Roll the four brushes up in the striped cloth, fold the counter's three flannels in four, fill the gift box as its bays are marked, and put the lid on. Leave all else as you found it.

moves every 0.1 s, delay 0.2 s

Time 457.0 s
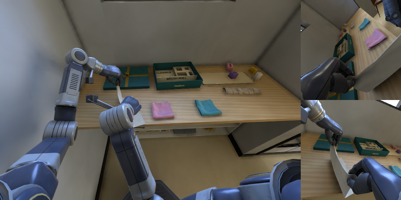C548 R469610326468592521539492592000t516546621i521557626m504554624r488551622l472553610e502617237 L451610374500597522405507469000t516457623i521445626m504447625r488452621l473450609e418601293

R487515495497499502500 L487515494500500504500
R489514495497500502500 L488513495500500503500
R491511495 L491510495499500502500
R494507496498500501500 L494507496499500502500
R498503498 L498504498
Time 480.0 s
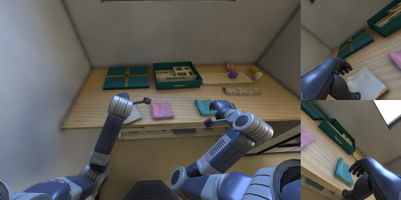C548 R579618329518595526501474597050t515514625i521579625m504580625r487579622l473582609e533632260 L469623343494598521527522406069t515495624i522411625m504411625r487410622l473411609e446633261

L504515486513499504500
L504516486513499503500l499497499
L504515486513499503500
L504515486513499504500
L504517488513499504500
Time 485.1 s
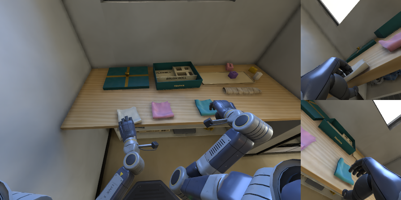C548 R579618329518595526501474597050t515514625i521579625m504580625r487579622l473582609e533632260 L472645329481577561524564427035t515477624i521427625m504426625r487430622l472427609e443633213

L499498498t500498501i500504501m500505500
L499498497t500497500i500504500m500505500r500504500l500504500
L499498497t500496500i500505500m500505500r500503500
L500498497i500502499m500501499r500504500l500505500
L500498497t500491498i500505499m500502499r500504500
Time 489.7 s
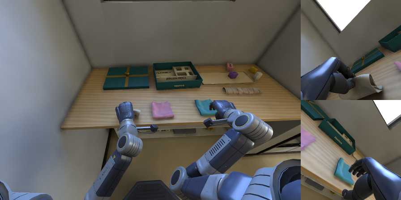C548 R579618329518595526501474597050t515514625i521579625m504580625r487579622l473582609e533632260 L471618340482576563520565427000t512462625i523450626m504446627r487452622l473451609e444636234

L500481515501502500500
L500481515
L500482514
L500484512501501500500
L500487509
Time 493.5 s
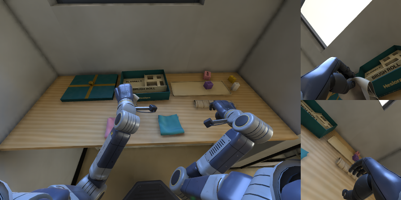C548 R579618329518595525501474597050t515514625i521579625m504580625r487579622l473582609e533632260 L472604352485575564517566427000t512462625i523450626m504446627r487452622l473451610e445634254

hold
hold
hold
hold
hold
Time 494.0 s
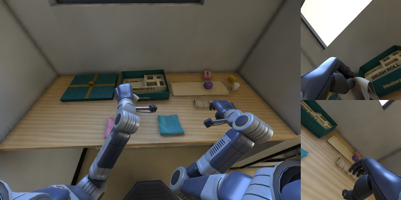C548 R579618329518595526501474597050t515514625i521579625m504580625r487579622l473582609e533632260 L472604352485575565517566427000t512462625i523450626m504446627r487452622l473451609e445635254

hold
hold
hold
hold
hold
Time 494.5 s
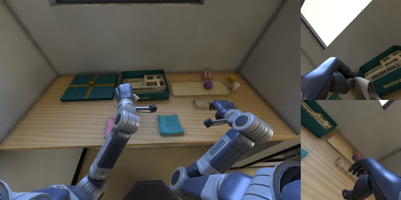C548 R579618329518595526501474597050t515514625i521579625m504580625r487579622l473582609e533632260 L472604352485575564517566427000t512462625i523450626m504446627r487452622l473451610e445635254

hold
hold
hold
L500499500
L500495505
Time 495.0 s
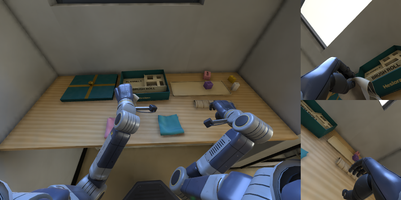C548 R579618329518595526501474597050t515514625i521579625m504580625r487579622l473582609e533632260 L472604352485575564517566427000t512462625i523450626m504446627r487452622l473451609e445635254

L500490510
L500486515
L500483520501501500500
L499482525
L498483529501501499500
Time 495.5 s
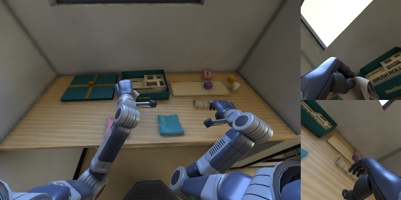C548 R579618329518595526501474597050t515514625i521579625m504580625r487579622l473582609e533632260 L472600358485575565516566427000t512462625i523450626m504446627r487452622l473451609e445632264

L498487531
L498492533
L497497534
L497500534
L497501533
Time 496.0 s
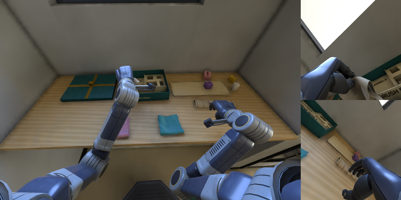C548 R579618329518595526501474597050t515514625i521579625m504580625r487579622l473582609e533632259 L471593376486574565516567427000t512462625i523450626m504446627r487452622l473451609e445624278

L496501533
L497502533
L497503533
L497505533
L497507533
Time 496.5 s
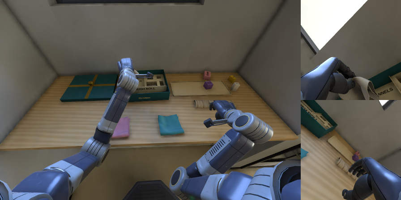C548 R579618329518595526501474597050t515514625i521579625m504580625r487579622l473582609e533632259 L469594395486575565516567427000t512462625i523450626m504446627r487452622l473451609e446617287

L497509533e500482517
L498510532
L497510531
L498511530
L498512527
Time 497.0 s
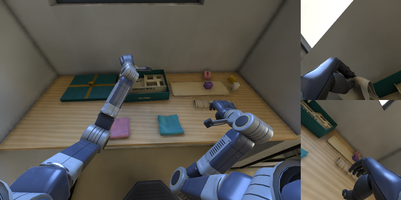C548 R579618329518595526501474597050t515514625i521579625m504580625r487579622l473582609e533632259 L467599415486575565516567427000t512462625i523450626m504446627r487452622l473451610e447607296

L498513522
L499514515
L500514509
L500513505
L499511503
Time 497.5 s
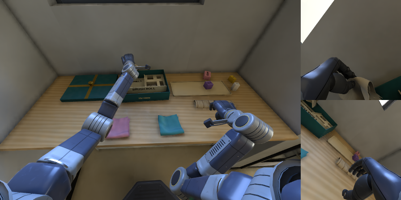C548 R579618329518595526501474597050t515514625i521579625m504580625r487579622l473582609e533632259 L466607427486574565516567427000t512462625i523450626m504446627r487452622l473451609e450599301

L499505501
hold
hold
hold
hold
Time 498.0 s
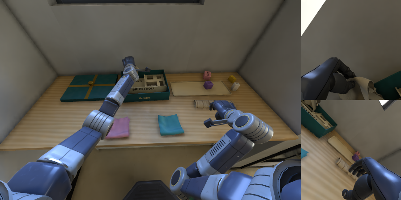C548 R579618329518595526501474597050t515514625i521579625m504580625r487579622l473582609e533632259 L466611429486574566516567428000t512462625i523450626m504446627r487452622l473451609e451598302

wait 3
L500503498
L500508498
L500510496
L500510494499500500500
L499509492
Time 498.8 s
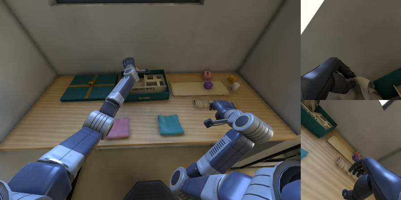C548 R579618329518595526501474597050t515514625i521579625m504580625r487579622l473582609e533632259 L466614429486574566516567428000t512462625i523450626m504446627r487452622l473451609e451599301

L500508490499500500500
L500508489498500500500
L500508488
L500507489498500499500
L500507489497500499500
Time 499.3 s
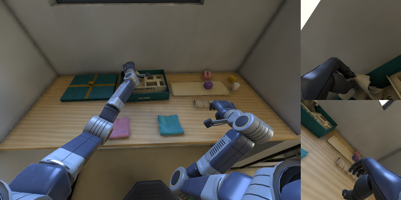C548 R579618329518595526501474597050t515514625i521579625m504580625r487579622l473582609e533632259 L466619424486576563516565426000t512462625i523450626m504446627r487452622l473451609e449605298

L501506489497500499500
L501506489497500499500
L501507488496500500500
L501506488496500500500
L500506489496500499500
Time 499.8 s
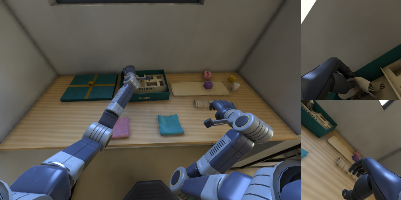C548 R579618329518595526501474597050t515514625i521579625m504580625r487579622l473582609e533632259 L467623419487580559517561422000t512462625i523450626m504446627r487452622l473451609e449608295

L500506489496500499500
L500506488495500499500
L501505489494500499500
L501505489494500499500
L501505488494500498500
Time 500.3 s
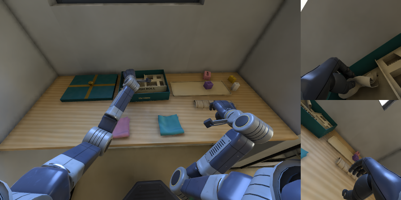C548 R579618329518595526501474597050t515514625i521579625m504580625r487579622l473582609e533632259 L467628412489585551518552417000t512461625i523450626m504446627r487452622l473451609e448612292

L500505489495500498500
L500504491496500499500
L500503492496500500500
L500501494497500500500
hold
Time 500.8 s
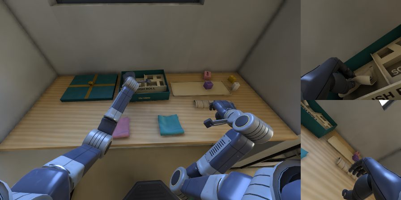C548 R579618329518595526501474597050t515514625i521579625m504580625r487579622l473582609e533632259 L468631407491590543519544412000t512461625i523450626m504446627r487452622l473451609e448614290

L500500498
hold
hold
L500498499499500500500i496513495
Lt505485494i497505497m500502497r500495501l499495500
L499498500499500499500t504502499i499491500m500491499r499484501l497483501
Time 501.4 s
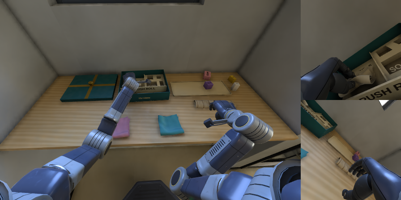C548 R579618329518595526501474597050t515514625i521579625m504580625r487579622l473582609e533632259 L468631406491591541519542411000t512461625i523449626m504446627r487452622l473451609e448614290

L499498500t504515500i500483500m500487499r499480501l499476501
Lt504518500i500481499m500488499r501486499l500484500
L500498499499500500500i500485500m500489500r502492499
L500497499t500506500i500494500m500494500r501494499l501496499
L500497500499500500500l501496499
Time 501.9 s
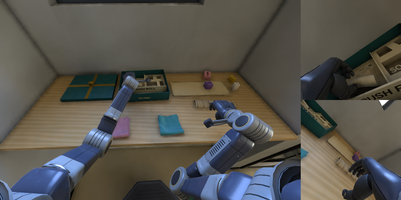C548 R579618329518595526501474597050t515514625i521579625m504580625r487579622l473582609e533632259 L468631406492592539520540411031t515476624i521430625m504432625r487433622l471430610e448613291

hold
L500498499
L500496496
L501493494
L500492492499500499500
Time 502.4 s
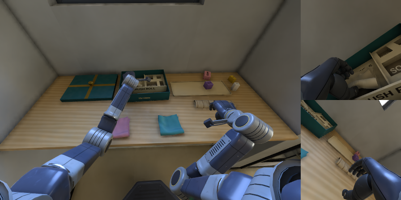C548 R579618329518595526501474597050t515514625i521579625m504580625r487579622l473582609e533632259 L468629406491592539520539410034t515478624i521429626m504429625r487428621l472426609e448613291

L500489490
L500488489500500500500
L501487488
L501486488
L501487487
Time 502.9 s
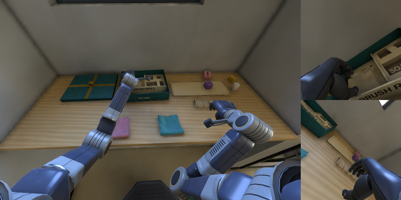C548 R579618329518595526501474597050t515514625i521579625m504580625r487579622l473582609e533632259 L469624401492592538520539410034t515478624i521429626m504429625r487428621l472426609e448615290

L500487487
L500487487501500500500
L501488487
L501488487
L501488487e496501499
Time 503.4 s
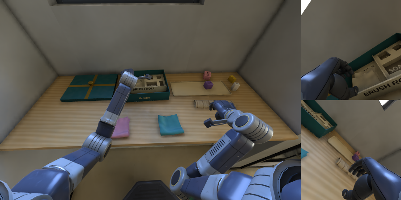C548 R579618329518595526501474597050t515514625i521579625m504580625r487579622l473582609e533632259 L469617394492592539520540410034t515478624i521429626m504429625r487428621l472426609e447617287

L501490489
L501492491501500500500
L500493493
hold
hold
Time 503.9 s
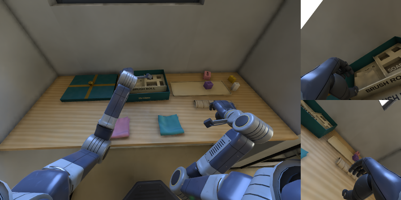C548 R579618329518595526501474597050t515514625i521579625m504580625r487579622l473582609e533632259 L470612389492591540520541411034t515478624i521429626m504429625r487428621l472426609e446618286

L500500499
hold
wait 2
L499499492t500508500i500492500m500492500r500492500l500493500
L497499485500501501500t500516500i500484500m500484500r500484500l500484500
L495499479501502501500t500524500i500477500m500482501r500482501l500481498
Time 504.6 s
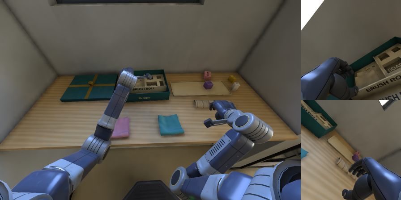C548 R579618329518595526501474597050t515514625i521579625m504580625r487579622l473582609e533632259 L470612388492591540520540411037t515479624i521427626m504427625r487427622l472425609e446618286

L495500474501503500500t500521500i500481500m500480500r500480500l501483496
L495500470501503500500t500515500i500488500m500485500r500485500l500490496
L494500468501503500500i500493499
L493500467501503500500l499495498
L494500466501503501500
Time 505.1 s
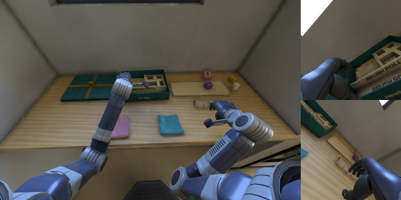C548 R579618329518595526501474597050t515514625i521579625m504580625r487579622l473582609e533632259 L467612373494591542515543411091t515507625i521401626m504401626r487400622l472402605e444626275

L494501466500503501500
L494501467500503500500
L493500467501503500500
L494500466501503500500
L494501466501503500500
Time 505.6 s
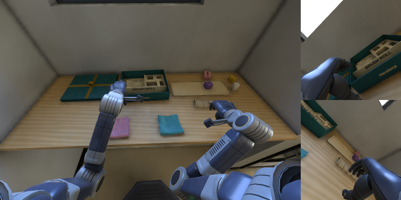C548 R579618329518595526501474597050t515514625i521579625m504580625r487579622l473582609e533632259 L464612355495590544509544411093t515507625i521399625m504400626r487399622l472400605e443633259

L493503467501503501500
L493506468501503501500
L493509469501502500500
L493511469502502500500
L493512469502503500500
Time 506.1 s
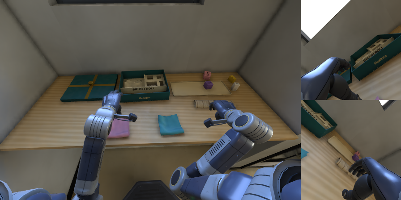C548 R579618329518595526501474597050t515514625i521579625m504580625r487579622l473582609e533632260 L460615337497589546504547412092t515507625i521399625m504400626r487399622l472400605e445637237

L493512469502503500500
L493512469502502500500
L493513469502502500500
L494514470502503500500
L495517472503502500500
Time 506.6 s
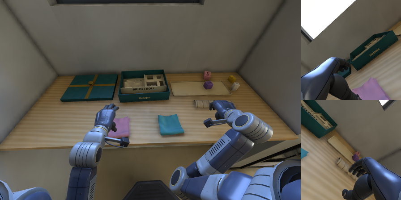C548 R579618329518595526501474597050t515514625i521579625m504580625r487579622l473582609e533632260 L456622321500586550500550414092t515507625i521399625m504400626r487399622l472400605e453629205

L496521474504501500500
L498525478505501500500
L500528482506500500500
L500528489507499499500
L500526494506500499500
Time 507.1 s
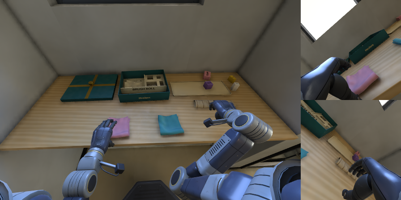C548 R579618330518595526501474597050t515514625i521579625m504580625r487579622l473582609e533632260 L455634308501582557498557418093t515507625i521399625m504400626r487399622l472400605e452610180

L500522498505500500500
L500518500504500500500
L500513500
L500510500
L500509500
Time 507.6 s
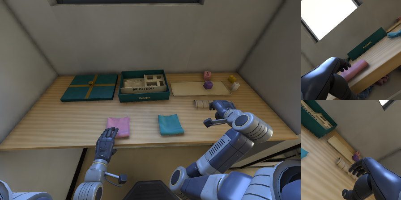C548 R579618330518595526501474597050t515514625i521579625m504580625r487579622l473582609e533632260 L455645307501577564498564423093t515507625i521399625m504400626r487399622l472400605e448608178

L500508500
L500506499
L500504499
hold
hold
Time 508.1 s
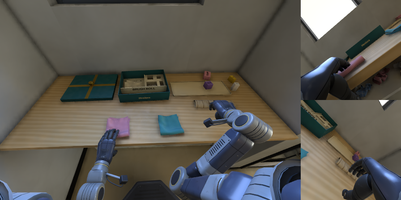C548 R579618330518595526501474597050t515514625i521579625m504580625r487579622l473582609e533632260 L455649307501577564498564423093t515507625i521399625m504400626r487399622l472400605e448609179

hold
hold
hold
L501501500
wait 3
L500499498t500499501i500503501r500506500l500504502
L500499497501500500500t500493501i500506501m500502500
L500499497t500497500i500505500m500504500r500503500l500502501
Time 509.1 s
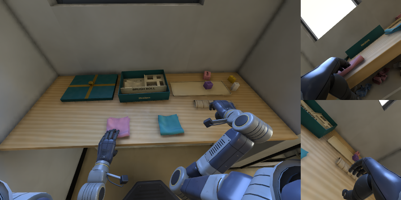C548 R579618330518595526501474597050t515514625i521579625m504580625r487579622l473582609e533632260 L455650307501577564498564423093t515507625i521399625m504399626r487399622l472400605e448610180

L500498497i500504500m500504500r500502500l500502501
L500498497i500504500m500504500
L500498498t500496499i500505500m500505500r500504500l500503501
L500498498t500500499
L500498497t500498499i500505500m500505500r500504500l500503501
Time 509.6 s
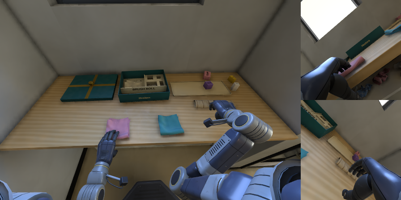C548 R579618330518595526501474597050t515514625i521579625m504580625r487579622l473582609e533632260 L455649306501576565498565424083t515503625i521405625m504404626r487405622l472405607e448608178

L500498497t500496500m500504500r500503500
L500498497i500505500m500505500r500504500l500504501
Lt500495500m500504500r500503500
L500498498t500496500i500505500m500505500r500504500l500504501
L500498497t500496500r500504500
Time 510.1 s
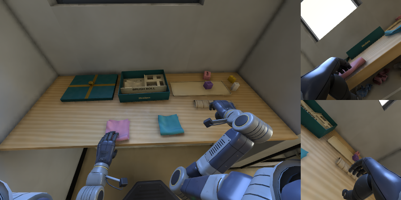C548 R579618330518595526501474597050t515514625i521579625m504580625r487579622l473582609e533632260 L455648305501576565498565424072t515498625i521411625m504410626r487411622l472410609e448607177

L501498497t500496500i500505500m500505500r500505500l500504500
L501498497t500496500m500504500
Lt500496500i500505500m500505500r500504500l500504500
L500499498t500496500m500504500
L500498497t500496500i500505500m500505500r500504500l500504500
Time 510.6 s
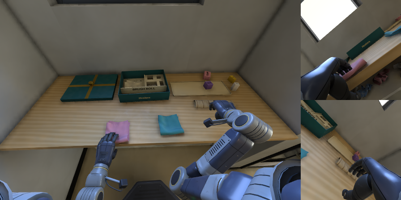C548 R579618330518595526501474597050t515514625i521579625m504580625r487579622l473582609e533632260 L455647304501576565498565424060t515492625i521417625m504416626r487417622l472415609e448606176

L500498497t500496500m500505500
L500498497t500496500i500505500m500506500r500505500l500504500
Lt500496500i500504500
L500499498t500496500i500505500m500506499r500505500l500504500
L500498497t500496500
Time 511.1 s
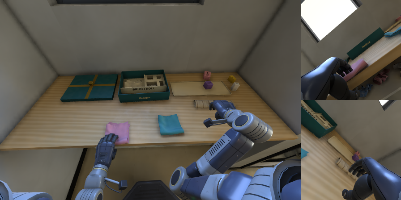C548 R579618330518595526501474597050t515514625i521579625m504580625r487579622l473582609e533632260 L455646303501576565498565424049t515486625i521422625m504422626r488422622l472421609e448604175

L500498497t500496500i500505500m500506499r500504500l501504500
L500499497t500496500i500504500m500504500
L500499497t500495500i500505500m500505500r500504500l500505500
L501498497t500495500
Lt500495500i500505500m500505500r500505500l500505500
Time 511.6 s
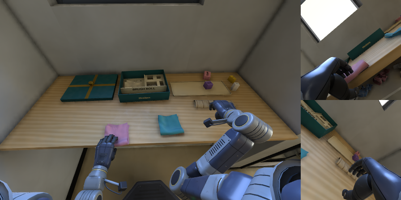C548 R579618330518595526501474597050t515514625i521579625m504580625r487579622l473582609e533632260 L455645302501576565498565424038t515480625i521428625m504427625r488428622l473426609e448603174

L500499498t500495500i500504500m500504500
L500498497t500496499m500502499r500506500l500505500
L500498497t500489497i500507498m500504498r500505500l500505500
L500498497t500496500i500506500m500505500
hold
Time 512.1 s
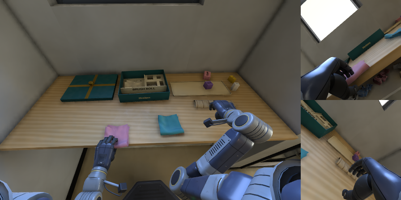C548 R579618330518595526501474597050t515514625i521579625m504580625r487579622l473582609e533632260 L456644301501576565498565424026t516473624i521433626m504432625r488435622l472433609e448601174

L500499498t500501502i500503501m500503501r500503500l500503500
L500498497t500498501i500504500m500505500l500502500
L500498497t500496499i500505499m500502499r500506500l500505500
L501498497t501487496i499510497m500505498r500506500l500506500
L501497497t502480493i499513496m500507498r500506500l500506500
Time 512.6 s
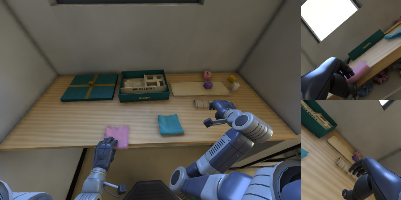C548 R579618330518595526501474597050t515514625i521579625m504580625r487579622l473582609e533632260 L456644300501576565498565424017t515469625i521438626m504437626r488439622l472437609e448600173

L500497498t502481493i499512496m500506498
Lt501486495r500502499
L500500499i500511496m500503499r500502499l500501500
L500500499t501486494m500504499
Lr500503500l500501500
